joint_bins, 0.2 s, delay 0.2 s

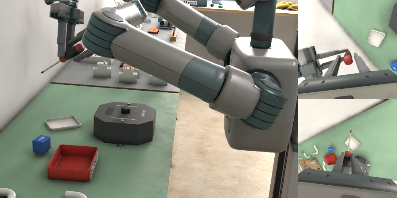R joints -64 146 78 72 -51 86 66, 690 -174 1086, -2 39 -92, -46 -82 -34, 27. L joints 111 3 -89 104 -124 85 -25, 651 -161 1105, 79 -21 -57, -40 54 -74, 54. Torso joints 588. Base. Camera 277 1380 1512, 7 -94 -34, -99 -9 5

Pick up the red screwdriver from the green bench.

128 128 128 128 128 128 128 1 127 128 128 129 127 128 129 28 128 128 128 128
